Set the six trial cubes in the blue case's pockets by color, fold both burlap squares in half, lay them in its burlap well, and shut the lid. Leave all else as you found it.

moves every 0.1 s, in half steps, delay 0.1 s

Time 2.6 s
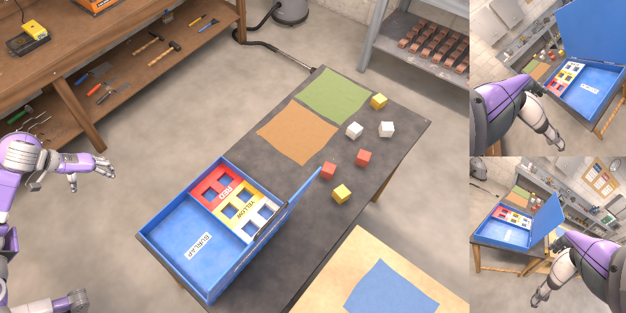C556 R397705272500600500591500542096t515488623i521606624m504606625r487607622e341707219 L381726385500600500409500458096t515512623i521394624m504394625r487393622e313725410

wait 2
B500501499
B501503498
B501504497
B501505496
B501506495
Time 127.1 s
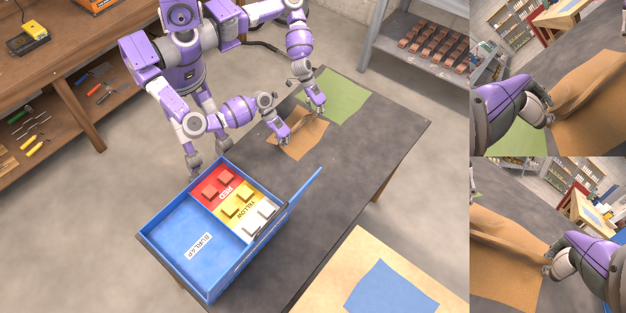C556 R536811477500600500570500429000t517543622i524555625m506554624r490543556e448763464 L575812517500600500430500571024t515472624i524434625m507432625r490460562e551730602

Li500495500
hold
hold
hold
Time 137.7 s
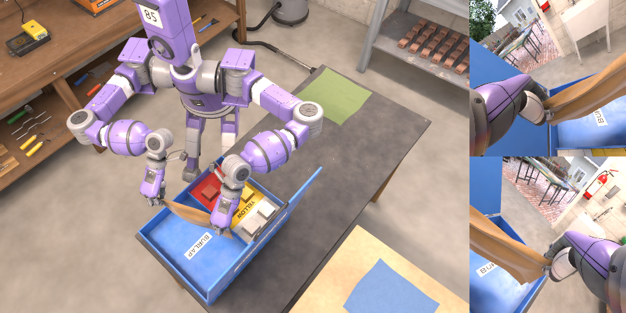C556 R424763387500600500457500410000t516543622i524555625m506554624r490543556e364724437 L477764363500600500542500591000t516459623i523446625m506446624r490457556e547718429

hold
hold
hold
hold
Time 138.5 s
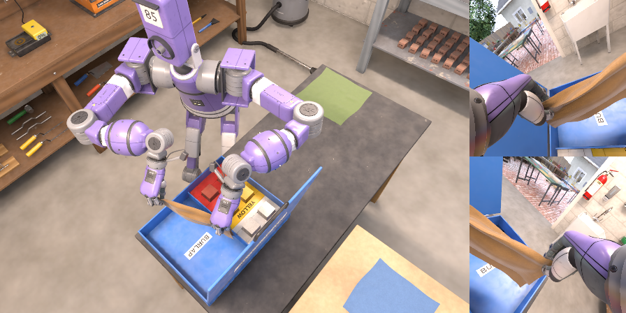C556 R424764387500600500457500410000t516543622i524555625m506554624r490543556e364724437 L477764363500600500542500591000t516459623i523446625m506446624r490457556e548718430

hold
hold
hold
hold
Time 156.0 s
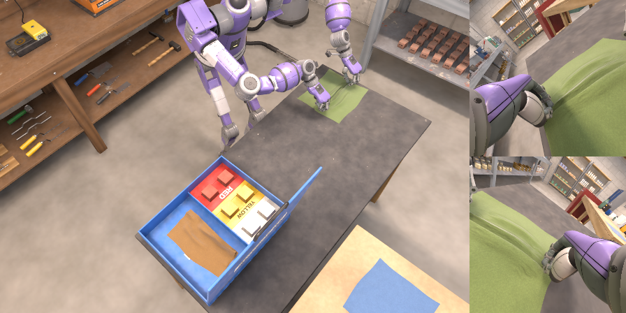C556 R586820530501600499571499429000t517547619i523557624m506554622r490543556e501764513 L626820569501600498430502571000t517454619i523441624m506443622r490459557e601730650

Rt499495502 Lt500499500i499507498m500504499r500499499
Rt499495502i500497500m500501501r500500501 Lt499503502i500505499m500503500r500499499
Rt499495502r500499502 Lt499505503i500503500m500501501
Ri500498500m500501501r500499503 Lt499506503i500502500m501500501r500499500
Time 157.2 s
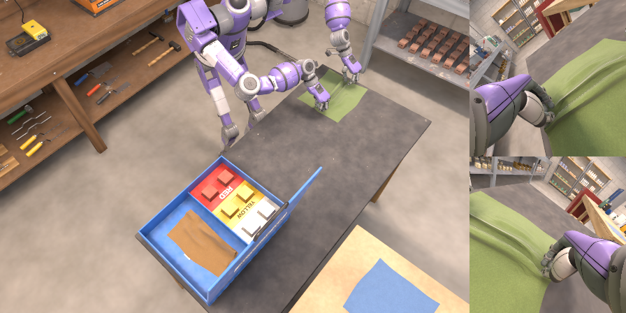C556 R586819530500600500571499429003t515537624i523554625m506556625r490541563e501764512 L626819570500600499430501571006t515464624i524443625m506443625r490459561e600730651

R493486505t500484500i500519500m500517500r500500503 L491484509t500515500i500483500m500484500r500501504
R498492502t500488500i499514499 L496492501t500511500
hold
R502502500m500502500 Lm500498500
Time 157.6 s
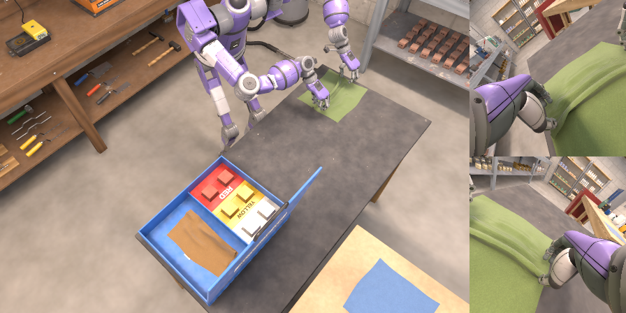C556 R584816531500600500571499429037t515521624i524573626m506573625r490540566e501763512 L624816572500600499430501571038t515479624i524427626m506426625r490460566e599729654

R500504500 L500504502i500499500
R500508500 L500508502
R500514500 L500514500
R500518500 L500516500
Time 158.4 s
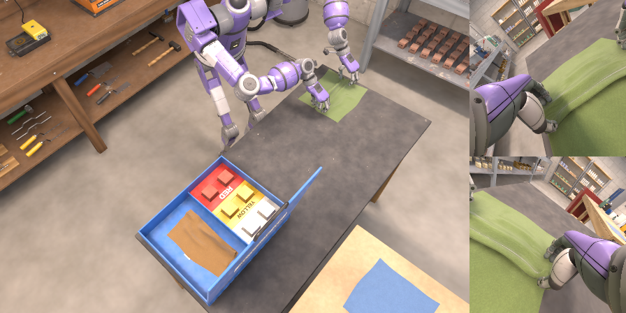C556 R585819531500600500571500429042t515518624i523575625m506575625r490540566e500764513 L624819572500600499430501571042t514482624i524425625m506425625r490460566e600730653

hold
Lt502500501
hold
Rt501501500 Lt503500501
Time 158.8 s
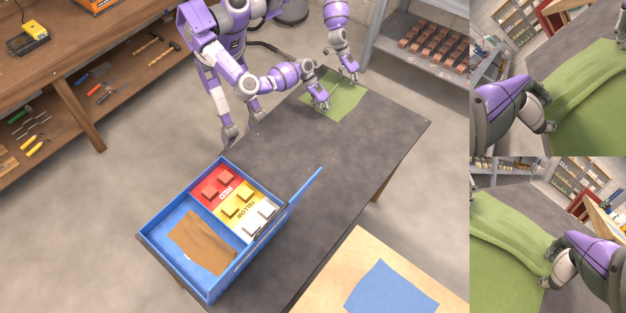C556 R585819531500600500571500429042t515518624i523575625m506575625r490540566e500764513 L624819572500600500430500571042t513482624i524425625m506425625r490460566e600730652

Rt500505500i500496500m500496500 Lt502496500i500505500m500505500
Rt500511500i500491500m500490500 Lt502490500i500510500m500510500
Rt500512500i500489500m500488500 Lt502488500i500512500m500512500
Rt501501500m500499500 Lt502496500i500501500m500502500
Rt502511498i500498499m500497498r500500499 Lt503486497i499505498m500504498r500500498
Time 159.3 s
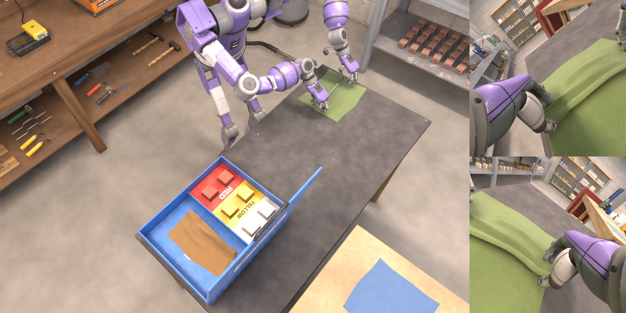C556 R585819532500600500571500429033t514520625i523567625m506569626r490540566e501764513 L623819572500600500430500571032t513480625i524433626m506433626r490460566e600730652

Rt502519496i499495499m500494498r500500497 Lt504478495i499508498m500508497r500500497
Rt503526494i499492498m500490497 Lt504474493i499511497m499510496
Ri499493498r500500497 Lt504478494r500500497
Ri500495498m500495498r500500497 Lt503483495i499504499m500503499r500500497
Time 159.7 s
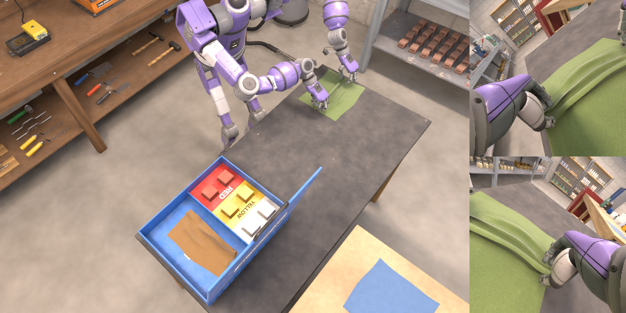C556 R584820532500600500571500429018t514528624i523561624m506562623r490541564e500765513 L623820573500600500430500571014t514470623i523441624m506441623r490460563e600730652

Rt501508497i500496499m500496499 Lt501493498m500502500
Rt501507498r500500497 Li500501500r500499497
Rt501507498m499495500r500500497 Lt501493499i500503500m500504500
Rt501508497i499496499m499495499 Lt501493498r500499497
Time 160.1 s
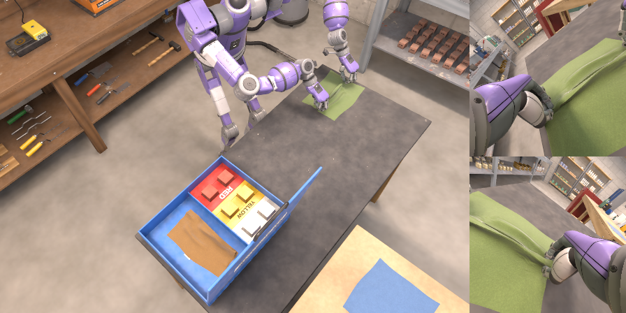C556 R585820532501600500571499429002t516541621i523557623m506559623r490541561e500765513 L623820572500600499430501571000t516458620i522444623m506443622r490460560e600730652

Rt501509497i499495499r500501497 Li500503500
Rt501508498m500495499 Lt500495499r500499498
Rt500507498i500496500m500496499 Lt499499500i500501500m500502500
Rr500501499 L502504502t499500501i500500501
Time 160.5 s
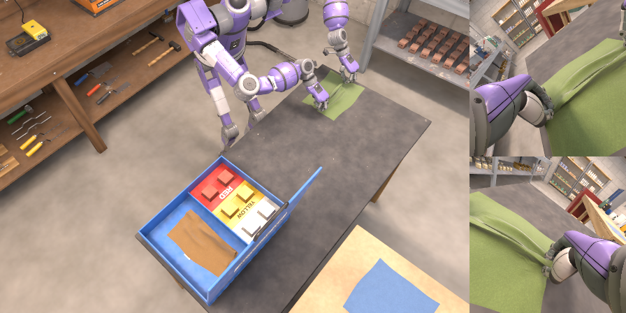C556 R585820531501600499571499429001t516541621i523556623m506558623r490541557e500765513 L624820572501600499430501571000t516459621i523446623m506444623r490458557e600730652

Rt500507498m500496499 L502498502t499503501i500497501m500498501r500501503
Rt500506498r500501499 L502490500t499509502i501491501m500493501r500502508
L502482500t499517502i501485501m500485502r500501508
Rm500496499 L500480500t499520502i501481501m500482501r500501506
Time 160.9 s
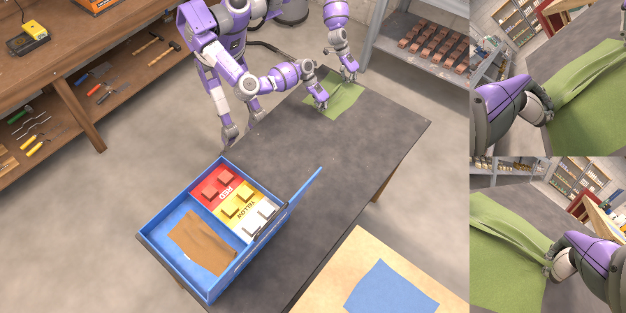C556 R585820531501600499571499429001t516540622i523555624m506557624r490542556e500765513 L624819572500600499430501571006t516463623i523442624m506442624r490459560e600730653

R498508500 L500482500t500516501m500486501r500500503
R498506500t500506499 L500486500i500492500
L502490498
R498504500 Lt500501500
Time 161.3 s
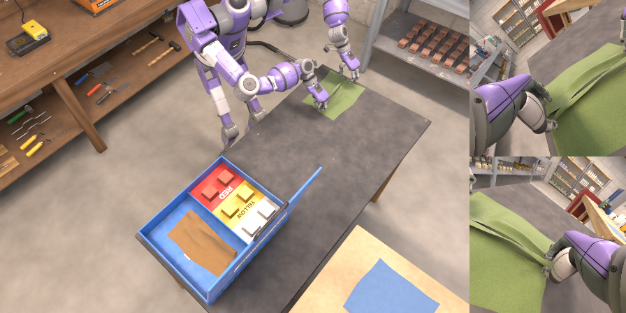C556 R585820531501600499571499429001t516540622i523555624m506557624r490543556e500765513 L624815572500600499430501571044t515483625i524424625m506424625r490460566e598729655

R498504500t500507498
R498502500i499496499m500495498
hold
R500502500
R500502498i500496499
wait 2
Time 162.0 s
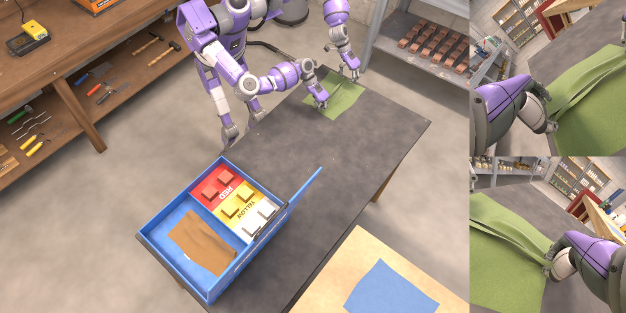C556 R585819531500600500571499429001t516540623i523555624m506557624r490543556e500765513 L624815572500600499430501571046t515484625i524423625m506423626r490460566e598729655

Ri499496499
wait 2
Rt500508497m500495498 L489504494t500498500i500501500m500501500
L477506491t500493499i500503500m500503499r500500499
L481514491t500497500i500502500m500503500r501500500
L494518497t500497500i500502500m500502500r500500499
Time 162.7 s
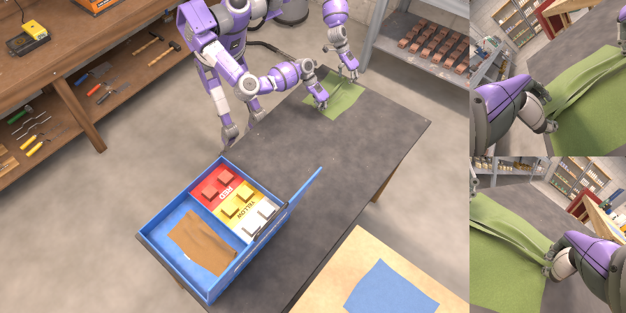C556 R585819531500600500571499429001t516540623i523555625m506556624r490543556e500764513 L621815571500600499430501571043t515482624i524424625m506424625r490460566e599729654

L500520500t500501500r500500501
L500518500t500501500
L500514500
L500512500
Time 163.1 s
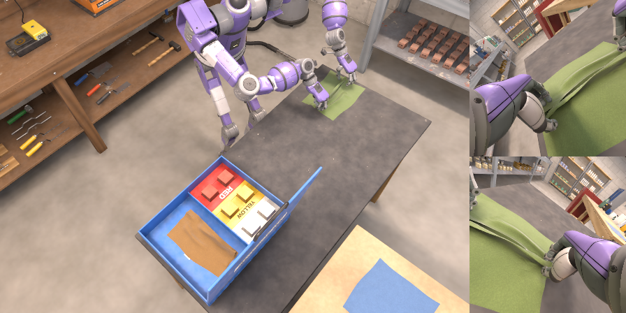C556 R585819531500600500571499429001t516540623i523555625m507556624r490543556e500764513 L621819571500600499430501571039t515480624i524426625m506426625r490460566e600730652

L502510500
Lm500499500
hold
hold
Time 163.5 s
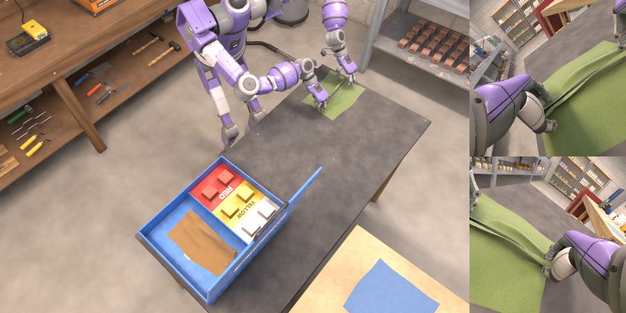C556 R585819531500600500571499429000t516540623i523555625m507556624r490543556e500764513 L621820571500600499430501571040t515481624i524426625m506426625r490460567e600730652

L500510502t500495500i500505500m500505500
Lt500489500i500511500m500511500
Lt500488500i500512500m500511500
Lt501495499i500503499m500501499r500500499
L502512502t502484497i499508498m500503499r500500497
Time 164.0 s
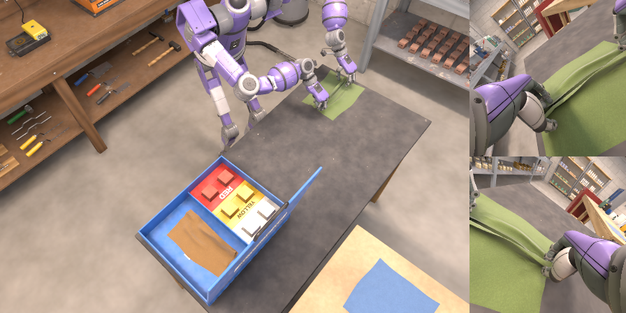C556 R585819531500600500571499429000t516540623i523555625m507556624r490543556e500764513 L621819571500600499430501571032t514480625i524430626m506435625r490460567e600730652

Lt503476494i498510497m500507497
Lt503474494i498511497m500510497r500500497
Li499507498m500506498r500500497
Li500504499m500503499r500500497
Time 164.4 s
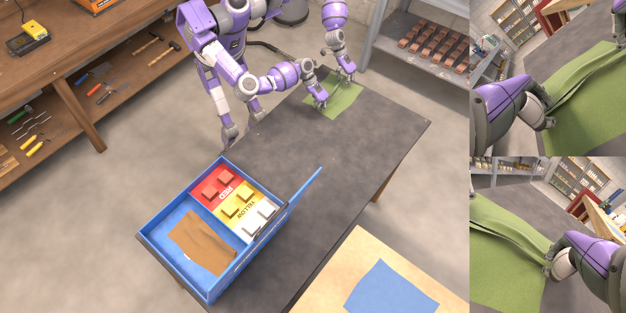C556 R584819531500600500571499429000t516540623i523555625m507556624r490543556e500765513 L620820571500600500430500571011t515468623i522441623m506442622r490460563e600730652

Li500503500m500503500r500500497
Lt501491497i500503500r500500497
Lt501493498
Li500503500r500499497
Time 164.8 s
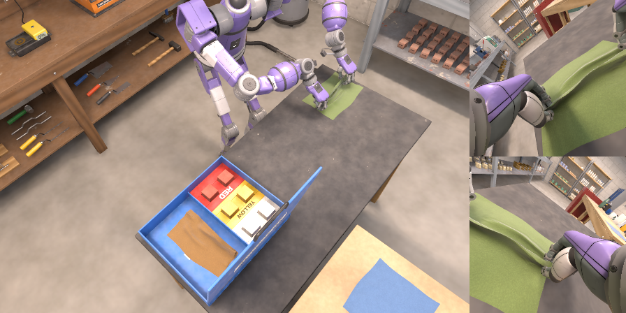C556 R585819531500600500571499429000t516540623i523554625m507556624r490543556e500764513 L621820571500600499430501571002t516460621i523444623m506444623r490460560e600730651

Lt500493498m500503500
hold
Lr500499499
Lt500493498
L500506502r500498499
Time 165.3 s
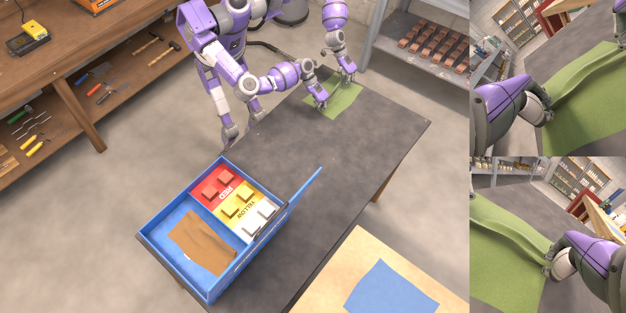C556 R585819531500600500571500429000t516540623i523554625m507556624r490543556e500764513 L621820571500600499430501571001t516461622i523444623m506445623r490458556e600730651

L500504502
L500502502
Lt500494498
L502500500
hold
L500500502
L500500502
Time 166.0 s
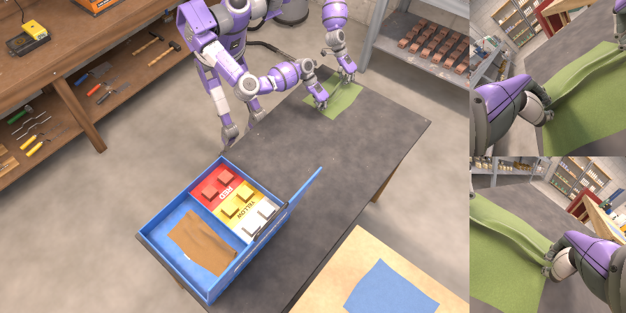C556 R585819531500600500571500429000t516540623i523554625m507556624r490543556e500764513 L621820571500600499430501571001t516460622i523444624m506444624r490457556e600730652

hold
hold
R500500500 L500498498
R502498502 L498496498
R502494502 L498492498
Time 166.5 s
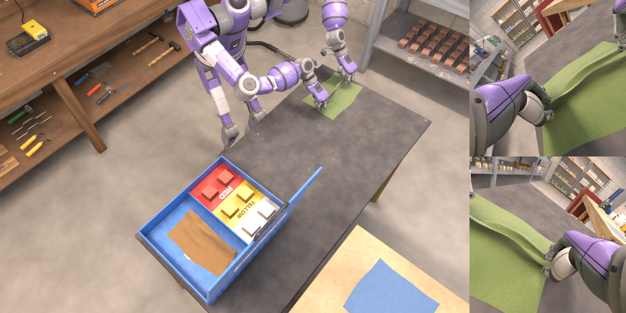C556 R585819531500600500571500429000t516540623i523554625m507556624r490543556e500764513 L621819571500600499430501571001t516460622i523444624m506445624r490457556e600730652

R502488502 L498488498
R502482500 L498482498
R502478500i500496498e505484493 L498478498
R500472500 L500472500
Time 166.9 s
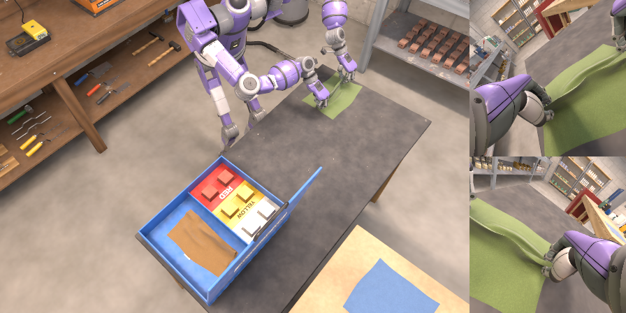C556 R585816532500600500571500429000t516540623i523555625m506555624r490543556e501764513 L620816570500600499430501571001t516460622i523444624m506445624r490457556e600729653

R500472502 L500472500
R500480500 L500480500
hold
hold
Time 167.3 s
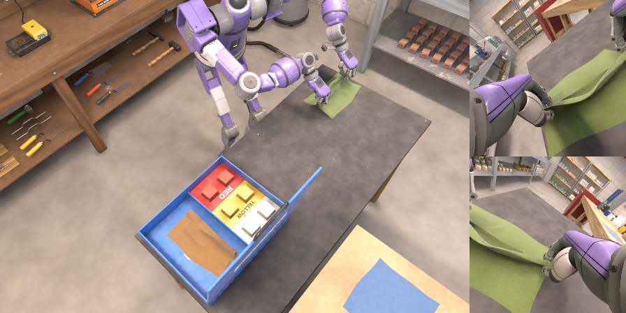C556 R585811532500600500571499429000t516540623i524555624m506555624r490543556e502761511 L620812570500600499430501571001t516460622i523444624m506445624r490457556e598728655

hold
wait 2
R500480500500496500500 L500480500502496500500
R500458500500492500500 L500456500502492500500
R500438498 L500438500500492500500e487496522
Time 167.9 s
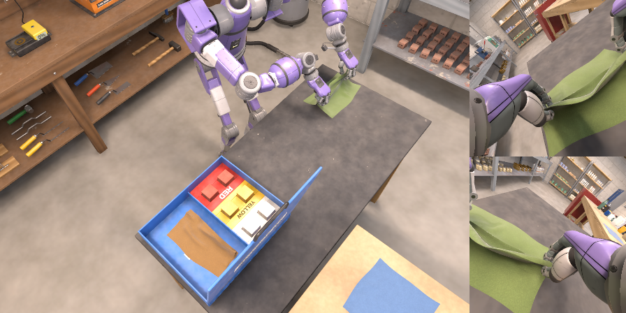C556 R585810532500600500571500430000t516540623i524555624m506555624r490543556e502760511 L620810570500600500429500570001t516460622i523444624m506445624r490457556e598728655

R500428500500496500500e506464485 L500430500e482498524
R500420500e511442481 L500420500e483498522
R497414495e511426479 L499414496
R486416486502504502500e502420472 L493416481502504500500
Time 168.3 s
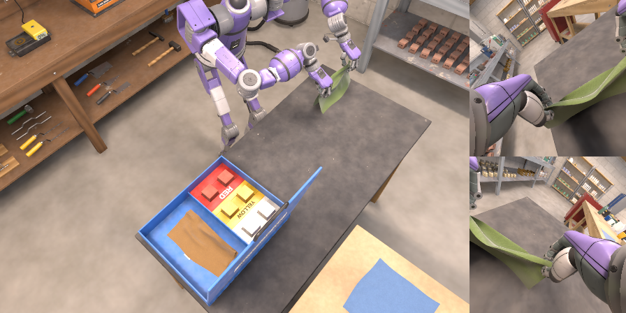C556 R585796532501600500574499432000t516540623i524555624m506555624r490543556e503752507 L620796570500600500427501568001t516460622i523444624m506445624r490457556e595727660

R474422474502510500500e491414466 L486422459500508500500
R458440455500516500500e472428459 L475440436500514502500
R444454441500520500500e458454457 L468454416500520500500
R441468437502522502500e451478460 L465466408502522500500
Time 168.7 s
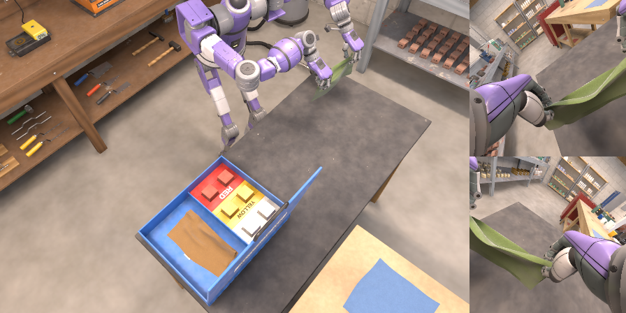C556 R580780527501600500569499428000t516540623i524555624m506555624r490543556e500736500 L617780563500600500430500572001t516460622i523444624m506445624r490457556e597727656

R439470436500522502500e447484462 L464470404500522500500
R440470439500522502500 L465472406498522500500
R440472441500522500500 L465472408500522500500
R442472439500522500500 L463470408500522500500
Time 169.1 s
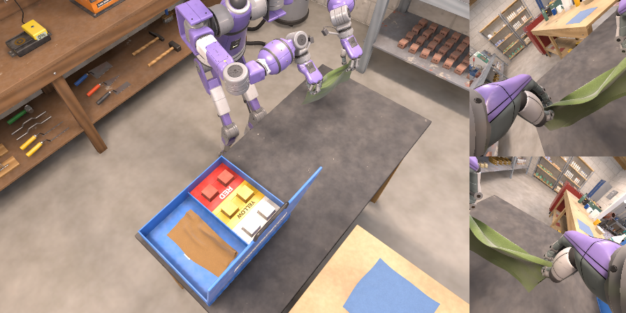C556 R567773514500600500557500418000t516540623i524555624m506555624r490543556e490732492 L610773543500600500443500582001t516460622i523444624m506445624r490457556e606726639

R444474439500520502500 L461472407500520500500
R446472441500520502500e451474478 L463472408498520500500
R448472444500520500500e446456480 L465474412498520500500e507484412
R454476453500518500500e450462482 L469476425498518500500
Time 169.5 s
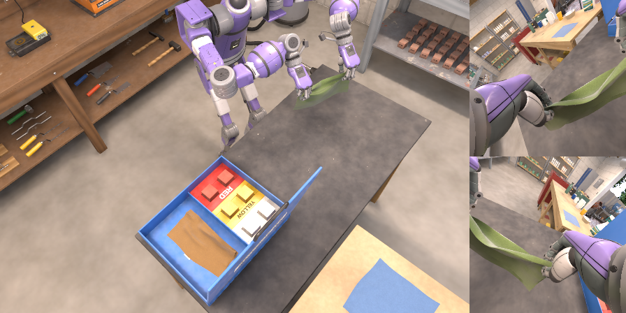C556 R555768501500600500544500410000t516540623i524555624m506555624r490543556e478729487 L602767524500600501456499590001t516460622i523444624m506445624r490457556e611725619

R465482464500514502500e463480488 L476482444500514500500
R481492481 L488492470
hold
R500502500500500500500
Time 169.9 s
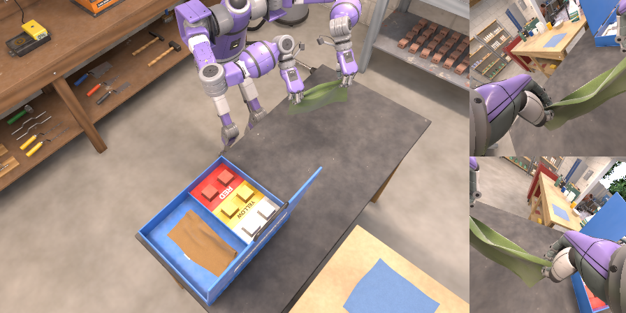C556 R547764493500600500535500406000t516540623i524555624m506555624r490543556e471724485 L597763512500600501465500594001t516460622i523444624m506445624r490457556e611722607

R502500500
hold
hold
B501500499
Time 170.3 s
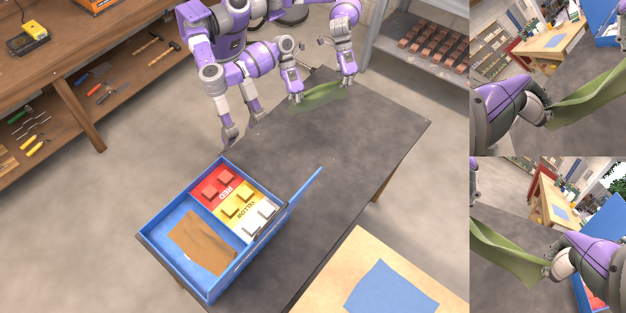C556 R548764493500600500535500406000t516540623i524555624m506555624r490543556e471724485 L597764512500600500465500594001t516460622i523444624m506445624r490457556e611722607

B504497494
B511493484
B520487472
B529481461
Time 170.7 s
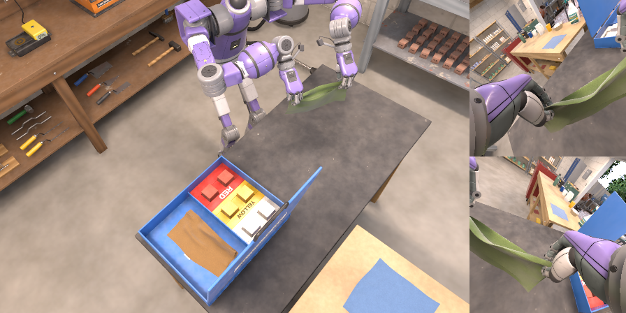C556 R546763491500600500533500406000t516540623i524555624m506555624r490543556e469724483 L595763508500600500467500594001t516460622i523444624m506445624r490457556e611722602

B537476450
B542472441
B548467432
B552464426
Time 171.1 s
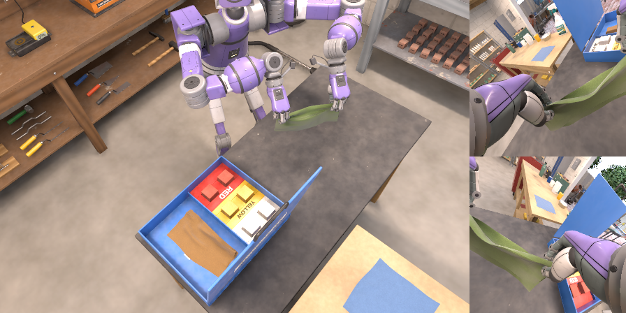C556 R529763466500600500520500402000t516540623i524555624m506555624r490543556e452724469 L581764477500600500480500598001t516460622i523444624m506445624r490457556e609722568

B554462423
B556460419
B557459418
B557459418
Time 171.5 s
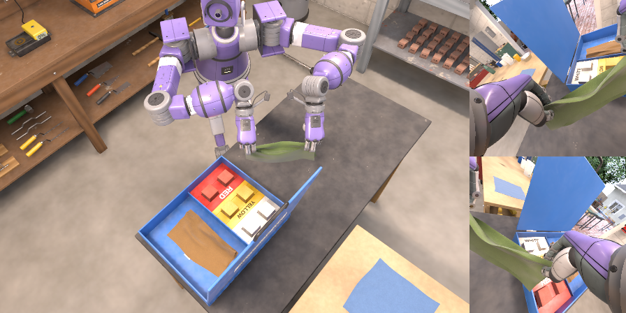C556 R497764432500600500498500400000t516540623i524555624m506555624r490543556e422724452 L549764431500600500502500600001t516460622i523444624m506445624r490457556e597722514

B555461421
B552464426
B548467431
B543470439
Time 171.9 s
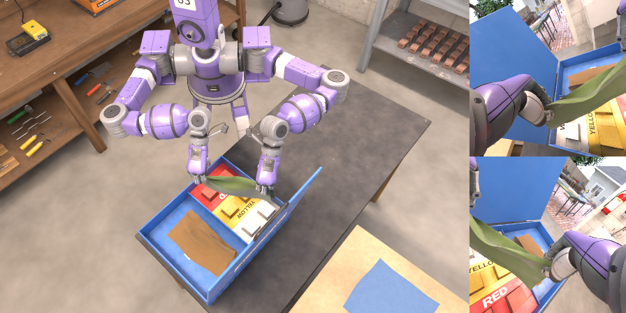C556 R455764405500600500475500403000t516540623i524555624m506555624r490543556e387724442 L506764392500600501524499597001t516460622i523444624m506445624r490457556e572722463

R500500502 B536475449
B529481460
B521487469
B512493482
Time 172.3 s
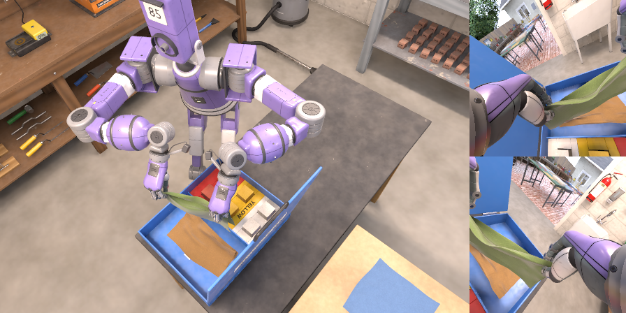C556 R423764393500600500461500408000t516540623i524555624m506555624r490543556e362724440 L472764372500600500539499592001t517460622i523444624m506445624r490457556e548722432

hold
hold
hold
hold
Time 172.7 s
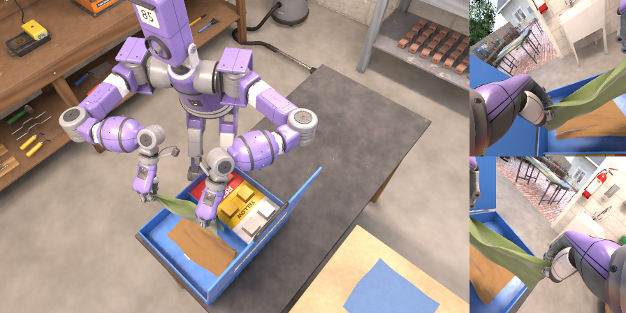C556 R418764392500600500458500409000t516540623i524555624m506555624r490543556e358724440 L465764369500600500542500591001t517460622i523444624m506445624r490457556e543722426

hold
L498500500
hold
hold
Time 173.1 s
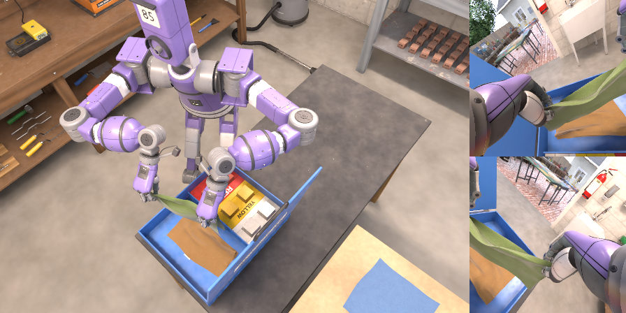C556 R418764391500600500458500409000t516540623i524555624m506555624r490543556e358724440 L465764369500600500542500591001t517460622i523444624m506445624r490457556e543722426

hold
hold
hold
hold
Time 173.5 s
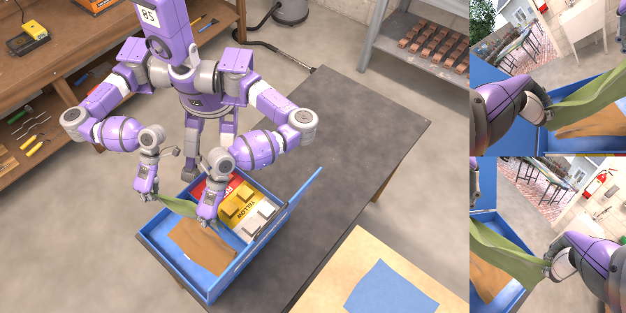C556 R418764391500600500458500409000t516540623i524555624m506555624r490543556e358724440 L465764369500600500542500591001t517460622i523444624m506445624r490457556e543722426

hold
hold
hold
R498502484500506500500 L492502474500506500500
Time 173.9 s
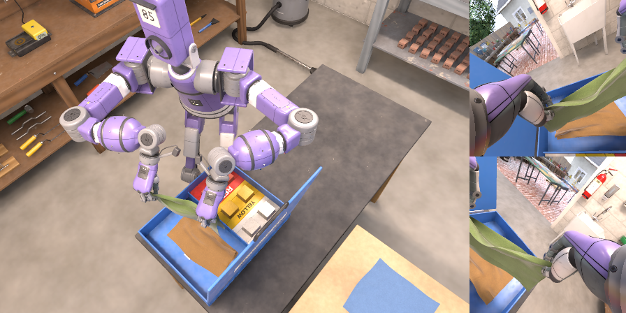C556 R418764392500600500458500409000t516540623i524555624m506555624r490543556e358724440 L465764369500600500542500591001t517460622i523444624m506445624r490457556e543722426

R495502467500514500500 L484502445500514500500
R494504448500520500500 L474504417500520500500
R491504440500524500500 L470504403500524500500
R491504436500526500500 L465504394498526500500
